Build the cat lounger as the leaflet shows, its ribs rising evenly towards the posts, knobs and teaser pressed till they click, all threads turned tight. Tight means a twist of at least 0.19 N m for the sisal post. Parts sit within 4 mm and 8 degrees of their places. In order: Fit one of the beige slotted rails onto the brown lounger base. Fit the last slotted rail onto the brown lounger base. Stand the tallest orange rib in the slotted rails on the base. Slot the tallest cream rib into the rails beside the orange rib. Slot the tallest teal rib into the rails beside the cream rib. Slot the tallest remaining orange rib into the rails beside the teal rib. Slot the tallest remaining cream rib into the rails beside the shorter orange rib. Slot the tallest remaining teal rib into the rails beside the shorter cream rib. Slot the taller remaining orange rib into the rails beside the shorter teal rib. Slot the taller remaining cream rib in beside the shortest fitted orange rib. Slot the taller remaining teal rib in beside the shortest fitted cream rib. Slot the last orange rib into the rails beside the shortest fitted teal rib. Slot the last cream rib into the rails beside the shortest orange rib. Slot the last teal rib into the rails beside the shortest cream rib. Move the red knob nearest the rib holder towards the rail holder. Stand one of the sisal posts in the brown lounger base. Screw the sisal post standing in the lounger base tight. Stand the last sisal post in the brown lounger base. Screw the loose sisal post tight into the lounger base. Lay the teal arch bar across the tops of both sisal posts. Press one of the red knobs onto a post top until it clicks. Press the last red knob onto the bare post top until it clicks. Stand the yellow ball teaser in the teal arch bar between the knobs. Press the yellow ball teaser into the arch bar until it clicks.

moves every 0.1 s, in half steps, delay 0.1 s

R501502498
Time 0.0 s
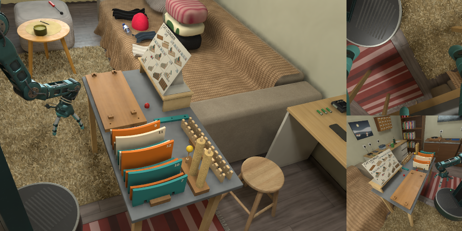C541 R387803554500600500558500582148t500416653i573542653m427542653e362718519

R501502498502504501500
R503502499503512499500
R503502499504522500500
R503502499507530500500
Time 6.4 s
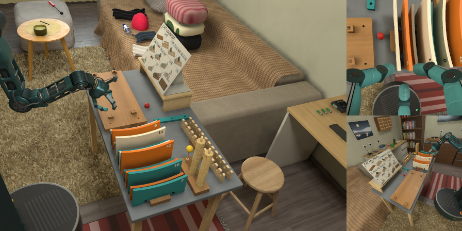C541 R452742528545589502483511402035t500474652i522513652m478513652e365720500

B500500426
B500500432
B500500441
B500500451
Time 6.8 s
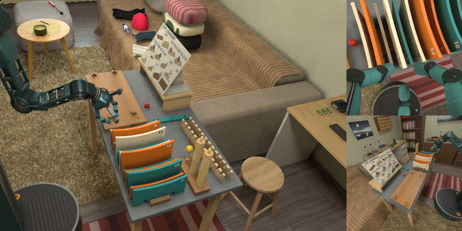C541 R458742507545589492463510408036t500474652i523513652m477513652e369720494

B500500463
R511508490 B500500476
B501500490
B505500499
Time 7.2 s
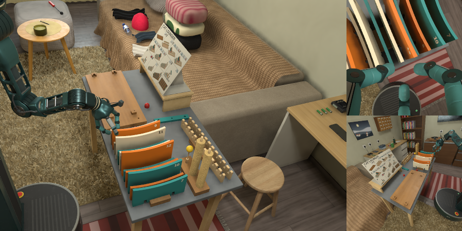C541 R461743491543590490454512412036t500474652i523513652m477513652e370720490

B513500502
B523500501
B533500500
B542500500
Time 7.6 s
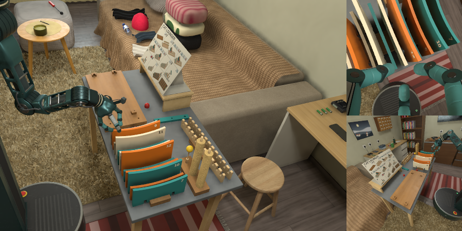C541 R465742495544589489455512412036t500474652i523513652m477513652e375720492

B549500500
B556500500
B562500500
B567500500
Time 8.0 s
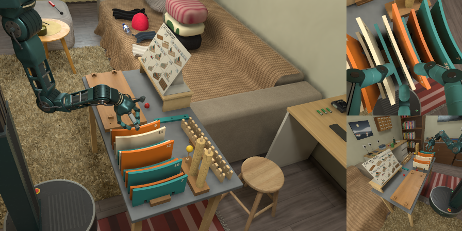C541 R486742502544589489455511412036t500474652i523513652m477513652e393720498

B570500500
B573500500
B574500500
R503506499 B573500500
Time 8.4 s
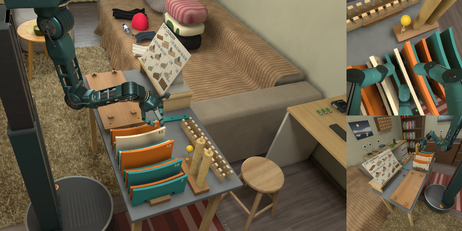C541 R514742512543589489455511412036t500474652i523513652m477513652e420720508

B571500500
B568500500
B564500500
B559500500
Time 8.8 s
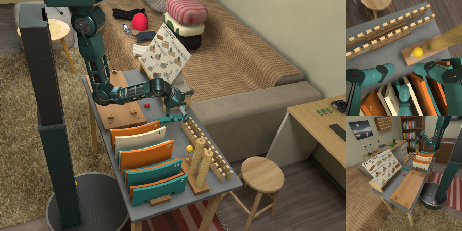C541 R541743522543589489455511412036t500474652i523513652m477513652e448720518

B553500500
B546500500
B538500500
B529500500
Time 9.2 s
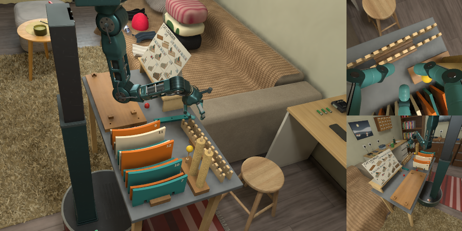C541 R561743529543590489455511412036t500474652i523513652m477513652e469720525

B519500500
B509500500
hold
hold
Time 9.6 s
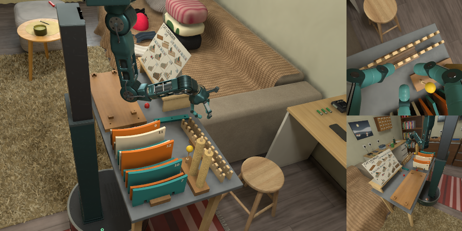C541 R568743531543590489455511412036t500474652i523513652m477513652e477720528

hold
hold
hold
hold
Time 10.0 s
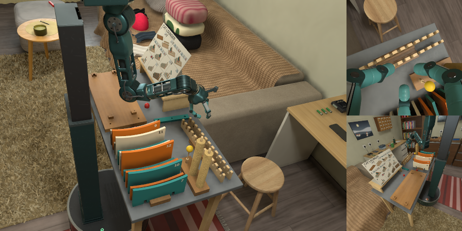C541 R567742531544589489455511412036t500474652i523513652m477513652e477720528

hold
hold
R503512495502504501500
R510526499501508503500
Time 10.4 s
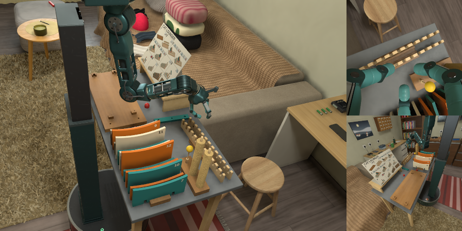C541 R567742531544589489454511412036t500474652i523513652m477513652e477720528

R521546503500516507500
R532564505503522511500
R538578506505528512500
R538586506506532513500
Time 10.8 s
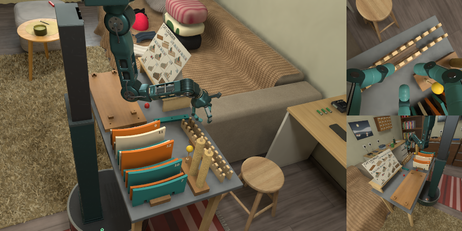C541 R571752532537592486443510418036t500474652i523513652m477513652e479720529

R535590507505534512500
R532592505503534511500
R528594503503534511500
R527592502503532511500
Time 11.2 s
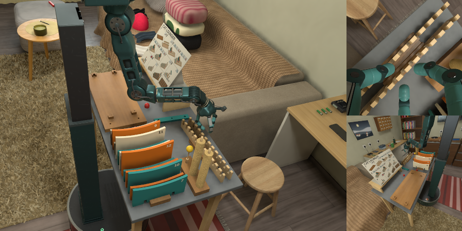C541 R577770534525595481424506435036t500474652i523513652m477513652e485718530

R523586500502530513500
R521578500503526511500
R515562497502518508500
R511544497500510504500
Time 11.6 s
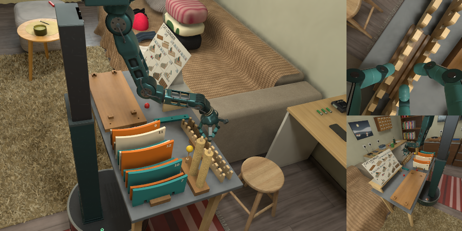C541 R581786534513597479412501452036t500474652i523513652m477513652e496715531

R506524497
R503512495500502500500
hold
hold
